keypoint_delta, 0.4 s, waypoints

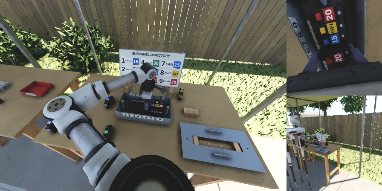R 27 494 418, 1 100 -1, -16 0 -99, 75. Base. Head 10 46. Camera 584, 0 72 70, 100 0 0

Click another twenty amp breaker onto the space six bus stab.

R501502500499500491501501510 B500500500
